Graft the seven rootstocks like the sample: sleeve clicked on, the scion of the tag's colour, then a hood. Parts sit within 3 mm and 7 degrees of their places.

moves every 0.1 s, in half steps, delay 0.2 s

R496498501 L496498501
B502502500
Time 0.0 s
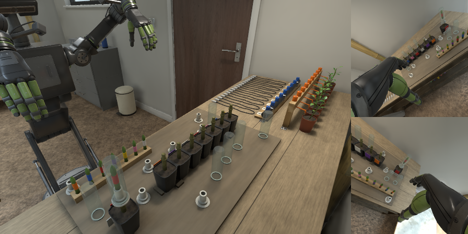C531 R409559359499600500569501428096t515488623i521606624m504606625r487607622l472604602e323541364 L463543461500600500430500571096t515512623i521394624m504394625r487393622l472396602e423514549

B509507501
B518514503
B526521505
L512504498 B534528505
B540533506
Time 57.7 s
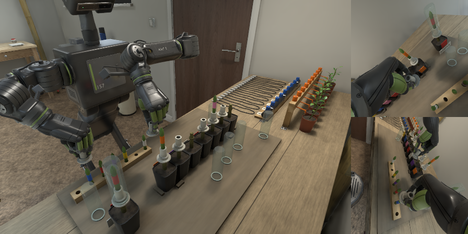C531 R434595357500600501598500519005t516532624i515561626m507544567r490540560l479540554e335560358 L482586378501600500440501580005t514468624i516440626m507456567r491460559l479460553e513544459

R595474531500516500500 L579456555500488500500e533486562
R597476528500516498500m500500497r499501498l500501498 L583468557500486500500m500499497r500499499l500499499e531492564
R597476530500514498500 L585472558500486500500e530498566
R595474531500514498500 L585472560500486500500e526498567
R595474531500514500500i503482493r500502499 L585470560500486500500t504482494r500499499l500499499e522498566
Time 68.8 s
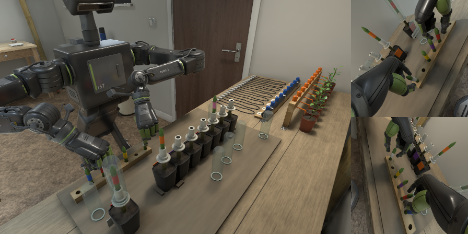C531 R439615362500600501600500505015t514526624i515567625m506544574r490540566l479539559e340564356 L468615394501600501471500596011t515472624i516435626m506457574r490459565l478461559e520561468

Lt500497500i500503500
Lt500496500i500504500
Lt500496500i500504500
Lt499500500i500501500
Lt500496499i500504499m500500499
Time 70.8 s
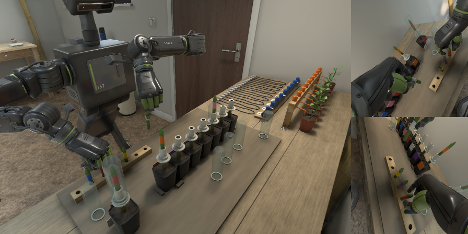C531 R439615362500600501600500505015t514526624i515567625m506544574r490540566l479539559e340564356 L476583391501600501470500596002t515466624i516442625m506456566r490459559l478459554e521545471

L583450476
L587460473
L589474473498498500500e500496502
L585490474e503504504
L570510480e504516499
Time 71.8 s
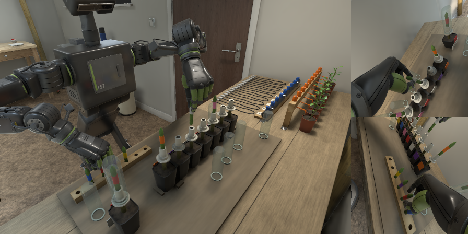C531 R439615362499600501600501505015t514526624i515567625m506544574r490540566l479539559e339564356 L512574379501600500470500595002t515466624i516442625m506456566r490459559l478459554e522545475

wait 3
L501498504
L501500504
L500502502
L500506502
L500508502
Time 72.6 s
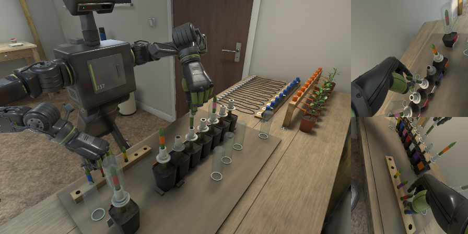C531 R439615362499600501600500505015t514526624i515567625m506544574r490540566l479539559e339564356 L512576379501600500470500595002t515466624i516442625m506456566r490459559l478459554e523546476

L501508504
L501508504
L501510504
L501508504
L500508502
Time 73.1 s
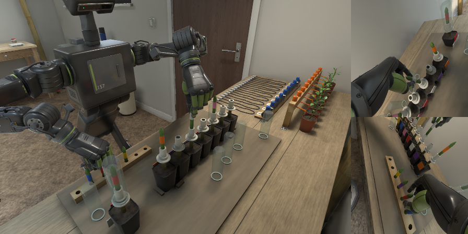C531 R439615362499600501600500505015t514526624i515567625m506544574r490540566l479539559e339564356 L512578379501600500470500595002t515466624i516442625m506456566r490459559l478459554e523547476

L498508502
L499508504
L501506504
hold
hold
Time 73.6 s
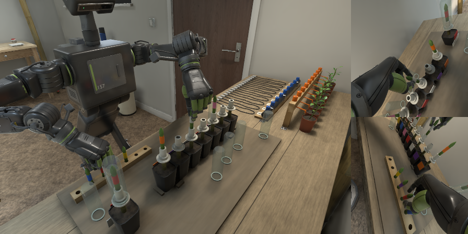C531 R439615362500600501600500505015t514526624i515567625m506544574r490540566l479539559e339564356 L512581379501600500470500595002t515466624i516442625m506456566r490459559l478459554e524549476

Rt500505500i500495500 L500496502t501496499i501504499
R498496502 L500492502t500498500i500501500
Ri500494500 L499480504t500501500i500499500
Rt501504500i501494500 L499466504t500503500i499497500
Rt501504500i501494500 L499442508t500505500i499495500
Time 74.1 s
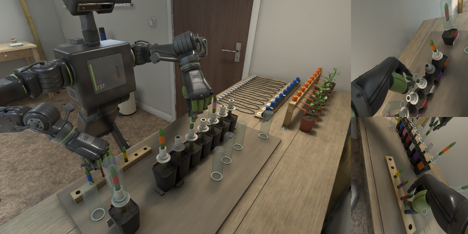C531 R439615362499600501600500505012t515528624i515565626m506544574r490540566l479539559e339564356 L512582379501600500470500595002t515466624i516442625m506456566r490459559l478459554e523549476

Rt500504500i501494500 L503424518t500506500i499493500m500501503r500500502l500501502
Rt500502500 L506420542500498500500t500504500m500501505r500500503l501502503e502460526
Rt500504499i500495498m500500499 L510430569500496500500m500500505r500500504e511464549
Rt501506498i501494497m500500497r500500497l500500498 L515444591500496500500m500500505r500499503l501501503e518478568
Rt501508498i501493498 L519456600500496500500m500500502r500500502e519490576
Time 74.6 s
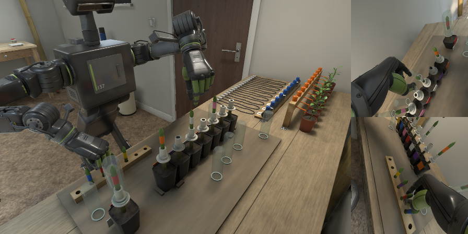C531 R438615362500600501600500505004t515532625i516558626m506544574r490540566l479539559e339564356 L513566383501600500469500595011t515473624i515435625m506457569r490459561l478460555e523542478

Rm500500497l500500497 L519466604m500500502r500500502l500500502e518496582
R500494502m500500497r500500497 L517474605502496502500m500499502e514500585
R498476502i501492498m500500497l500500498 L517478607502496502500l500500501e509502588
R500454502 L516480609500496500500r500501501
R505426503m500500497r499501498l500501498 L518488611500496500500
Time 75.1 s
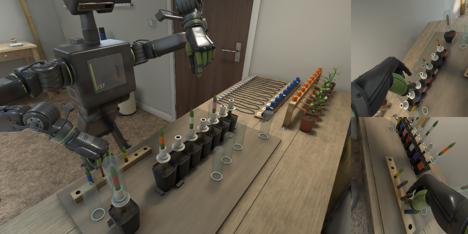C531 R438615362500600501600500505002t515534624i516557626m507544571r490540563l479539557e339563356 L517555406501600500466501594013t515473624i515433626m506457573r490459564l479461559e527539500

R511406506500502500500 L517498605502496500500r500501501
R532404514500504500500 L515520591
R553416521500506500500 L512538571502498500500
R572430526500506500500e590470467 L508544543500498502500
R583442528500506500500e601468469 L503540520
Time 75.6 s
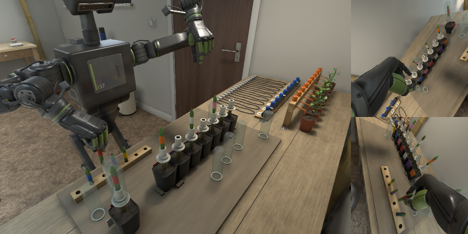C531 R442595363500600501600500503003t515533625i516557626m507544567r490541560l478540554e344561353 L521554437501600500462501592013t515473624i515433626m506456574r490460566l479461559e527543525

R587452532498508500500 L501524506
R590460534500508500500
R592464533500508500500
R592466533500508500500
R592466535500508498500
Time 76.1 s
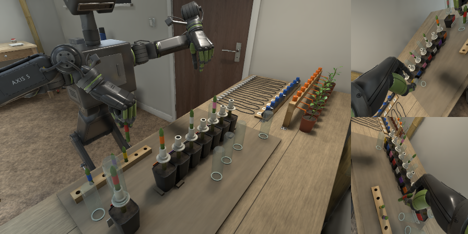C531 R465580371499600501600501496003t515533625i516557626m507544567r490541560l478541554e372553346 L523563443500600500461500592013t515473624i515433626m506456574r490460566l479461559e525548533

R592466535498508498500e600466520
R592466533498508498500e597462528
R592464533500508498500
R592468533500508498500 L496498501
R592472533500508498500
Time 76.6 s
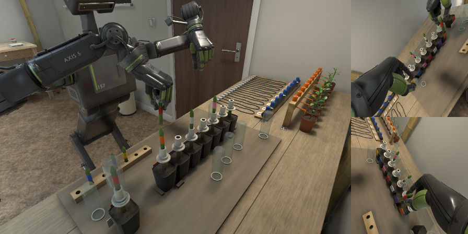C531 R491572380499600500599501489003t515533625i516557626m507544567r490541560l478541554e401545351 L523562443500600500461500592013t515473624i515433626m506456574r490460566l479461559e525548533

R592484533500508498500
R587500532500508498500
R568524525500506498500
R544540514500504498500e536512525
R521540505
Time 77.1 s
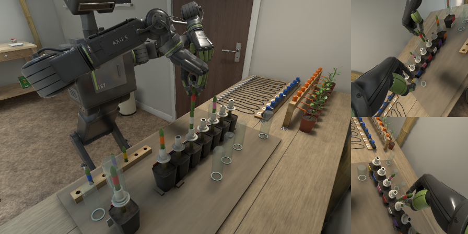C531 R514566389499600500598501482003t515533625i516557626m507544567r490541560l478541554e425540365 L523562443500600500461500592013t515473624i515433626m506456574r490460566l479461559e525548533

R504530501500502498500
R498518502
hold
hold
hold
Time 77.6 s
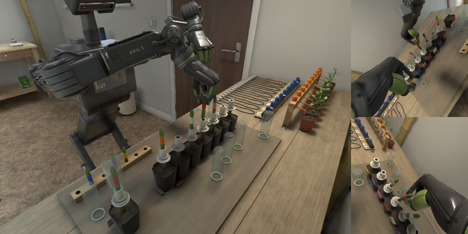C531 R523576392499600500598501479003t515533625i516557626m507544567r490541560l478541554e430543368 L522562443500600500461500592013t515473624i515433626m506456574r490460566l479461559e525548533

R496498499
hold
hold
hold
hold
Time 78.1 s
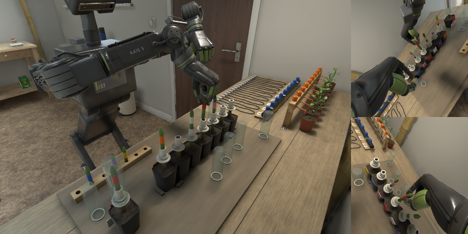C531 R523576392499600500598501479003t515533625i516557626m507544567r490541560l478541554e430543368 L522562443500600500461500592013t515473624i515433626m506456574r490460566l479461559e525548533

hold
R496498499
R493498497 L494498499
hold
hold
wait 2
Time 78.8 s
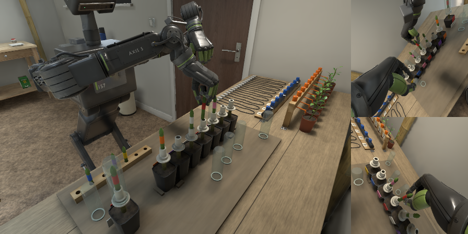C531 R523576392499600500598501479003t515533625i516557626m507544567r490541560l478541554e429543367 L522563443500600500461500592013t515473624i515433626m506456574r490460566l479461559e525548533

R496498501499500496500
R496500501501500492500
R496504499
R496506499
R496508501
R498508500
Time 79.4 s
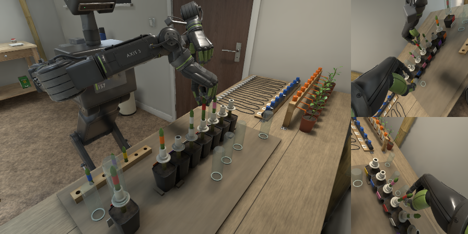C531 R523577392503600500598497479003t515533625i516557626m507544567r490541560l478541554e428544366 L522563443500600500461500592013t515473624i515433626m506456574r490460566l479461559e525548533

R498508500
R496508501
R496508501
R496508499
R496508499
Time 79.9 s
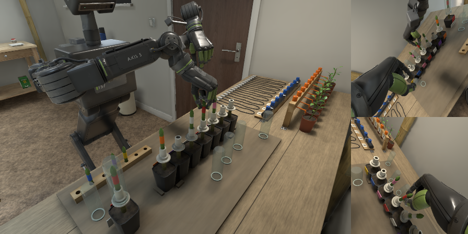C531 R523580392503600500598497479003t515533625i516557626m507544567r490541560l478541554e428546366 L522563443500600500461500592013t515473624i515433626m506456574r490460566l479461559e525548533

R498508500
R498504500
hold
hold
R496496501t500504499i501496499
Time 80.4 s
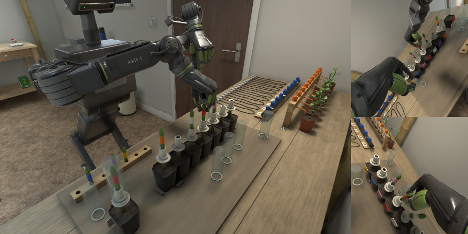C531 R523582392503600500598497479003t515533625i516557626m507544567r490541560l478541554e428547365 L522563443500600500461500592013t515473624i515433626m506456574r490460566l479461559e525548533

R496492501t500501500i500499500
R498480500t500498500i500502500
R496466501t500496500i499504500 L496494499
R492442499t500491500i499511499m500500502r500500501l500500501 L493478497
R483424494i499510499m500499503r500499503l500500502 L487464492
R458422486500502500500t500498500i499506499m500499505r500499505l500500503e473460492 L470464476
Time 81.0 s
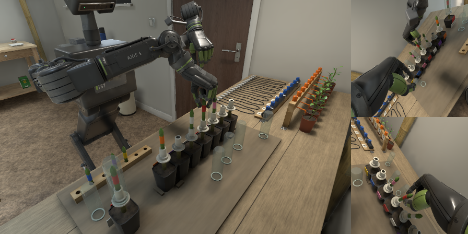C531 R523578392503600500598497479006t515531625i516559626m507544567r490541560l478541554e428545366 L522562443500600500461500592013t515473624i515433626m506456574r490460566l479461559e525548532

R430436478500504500500i500501500m500500505l500500502e450464475 L454476460
R409450471500504500500i500499500m500499503l500500502 L437498444502502498500
R398466466500504500500m500500502r500500502 L428518436502504498500e507480436
R394476465m499500502 L428534434500504500500
R394482467500504502500l501500501 L430540437
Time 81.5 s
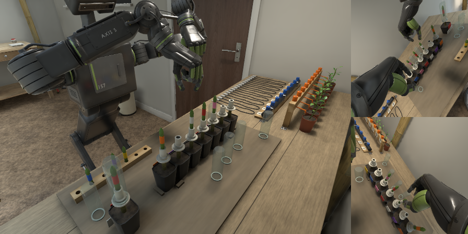C531 R507560386503600500597497476014t515527625i515567626m507543573r490540565l478540557e418537361 L511557433501600501462500593013t515473624i515433626m506456574r490460566l479461559e527542521

R394486467 L431542439498502500500
R394488469500504502500l501499501e407508473 L429542440
R394488467500504502500e404506479 L428544438500502500500
R394486467500504502500e407512485 L430542437500504500500
R396486466500504502500l500499501e408516491 L431542439
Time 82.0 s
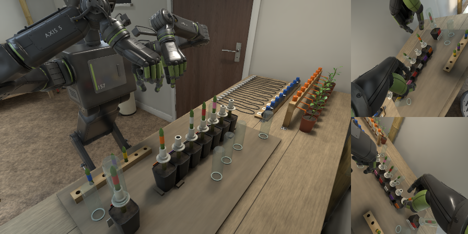C531 R479556376503600500596497473013t515527625i515567626m506543574r490540566l479540559e393538351 L493569415501600500464500593013t515473624i515433626m506456574r490460566l479461559e528540501

R396488466501504504500e407516497 L431544439500502500500
R396486468e406518504 L433542439
R396486468500504502500e408522509 L433542441498502500500
R396486468500504502500e409524515 L433544441498504500500
R397488470500504502500e412526521 L435548443
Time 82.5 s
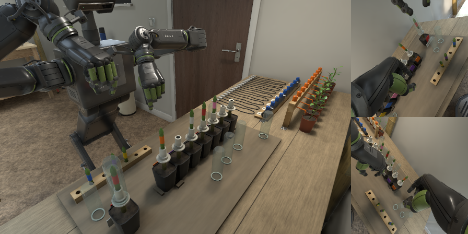C531 R450553366502600500595498469013t515527625i515567626m506543574r490540566l478539560e367542349 L474581397501600501467499594013t515473624i515433626m506456574r490460566l479461559e522541476

R399496470500504502500e411530527 L437552444498502500500
R401508470500504502500 L440558448498502500500
R413526474 L449568457
R433542481500502502500 L461576467498502500500
R460546492 L479572483e480538475
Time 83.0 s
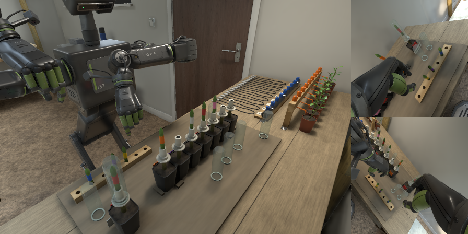C531 R422553357502600501594499466013t515527625i515567626m506543574r490540566l478539560e342550355 L457597381501600501469500595013t515473624i515433626m506456574r490460566l479461559e510547455

R486540498498502502500 L495562497e492532489
R498524502 L503544504e497522496
L503530504e497520496
L500512502e498508498
R498496502e498502502 Le495500497
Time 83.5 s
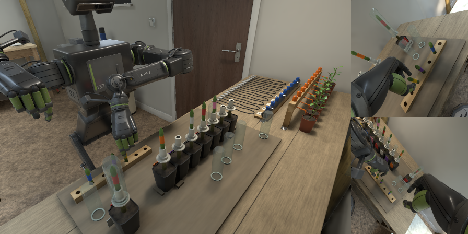C531 R415563354500600500594500465013t515527625i515567626m506543574r490540566l478539560e329556363 L453614378501600500470500595013t515473624i515433626m506456574r490460566l479461559e506557449

hold
hold
hold
hold
hold
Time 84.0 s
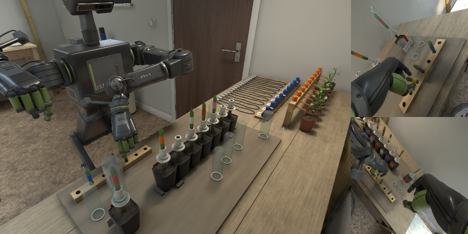C531 R414563354500600500594500465013t515527625i515567626m506543574r490540566l478539560e329556363 L453615377502600500470501595013t515473624i515433626m506456574r490460566l479461559e506558449

hold
R501496504 L501496504
R503496506 L503496506
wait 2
R501498504
hold
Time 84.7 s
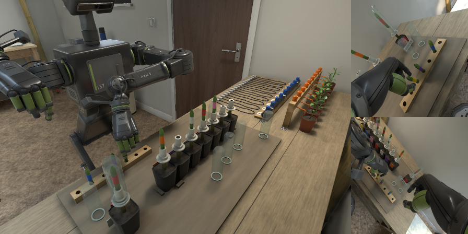C531 R415563354500600500594500465013t515527625i515567626m506543574r490540566l478539560e329556363 L453614378501600500470501595013t515473624i515433626m506456574r490460566l479461559e506558450

Lt500495500i500505500
L500500502
L500502502i501506500
Lt500496500i501506500
Lt500496500i501506500
Lt500496500i501506500
Lt500499499i500503499
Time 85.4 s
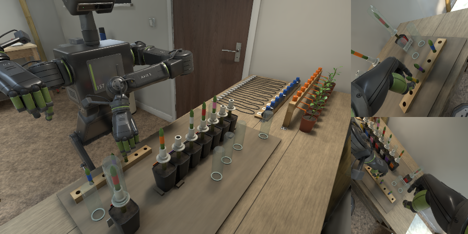C531 R415563355500600500594500465013t515527625i515567626m506543574r490540566l478539560e329556362 L453615378501600500470500595005t515468624i516440626m506456574r490460566l479461559e506558450

Lt500495498i500506497m500500497r500500498l500499498
Lr500500497l501500497
Lt501492498i501506498m500500497
R503492504 Lm500500497r500500497l501500498
R509476507500496500500 Lm500500497r500500497l500499498
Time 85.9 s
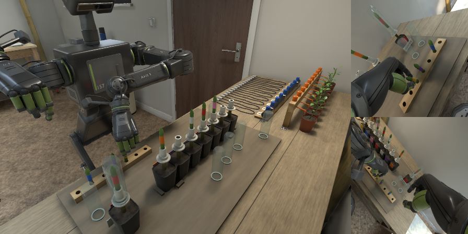C531 R415563355500600500594500465013t515527625i515567626m506543574r490540566l478539560e329556363 L453615378501600500470500595003t515467624i516443625m507456572r490460564l479461558e506558450

R522470515500492500500 L501490504t501494499m500500497
R546478526500484500500 L501472504
R568496535500478500500 L505450505500498500500m500500497r500499498l500499499
R583516541500474500500 L516432510500494500500
R583536543500474500500 L531426518500490500500
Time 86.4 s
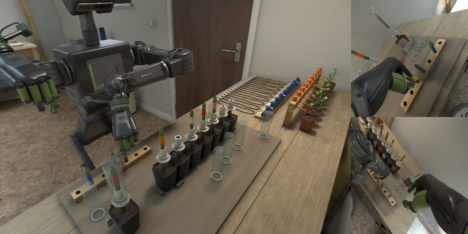C531 R419559356500600501595500469013t515527625i515567626m506543574r490540566l478539560e336553358 L453614378501600500470500595002t515466624i516442625m507456569r490460561l479460555e506557450

R574556540500476500500 L555430528500488500500e527458536
R559574534500480500500 L572440538500484500500
R544588526500484500500 L581448543500482500500
R531596518500488498500e498526498 L585458544502482500500
R520600511500490498500e488526502 L587462544502482500500
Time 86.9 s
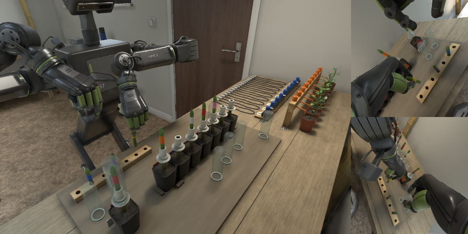C531 R439569366499600501600501491013t515527625i515567626m506543574r490540566l478539560e350553351 L463596382501600500462501593002t515466624i516442625m507456566r490459559l479459554e513547458

R509600509500492500500e488524504 L587464544500482498500
R503600506500494500500 L587466544500482500500
R503594504500496498500 L589466546500482500500
R501582504500496498500 L589466546500482500500e522488566
R498562502 L587466544502482500500e517486564
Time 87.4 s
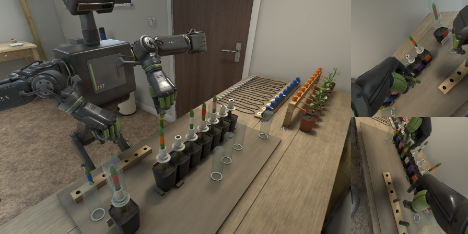C531 R446599370499600501600501502013t515527625i515567626m506543574r490540566l478539560e349560351 L488585395501600500445500584002t515466624i516442625m507456566r490459559l479459554e523543476

R498542502498498500500 L587466544502480500500e513488559
R500524502 L587466546500480498500
L589466546500482498500
R500500502 L589466546500482500500
L589466546500482500500
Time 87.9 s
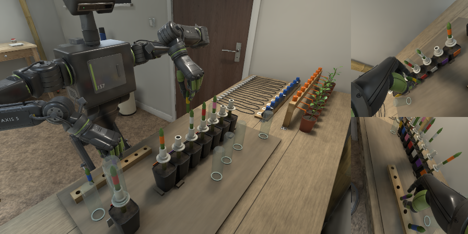C531 R446614370499600501600500505013t515527625i515567626m506543574r490540566l478539560e348564352 L513576407501600501431500572002t515466624i516442625m507456566r490459559l479459554e527541494

R498498502 L587466544500482500500
L587468544500480500500e499492538
L587476544500480498500
L587490544500482498500
L579508541500484500500
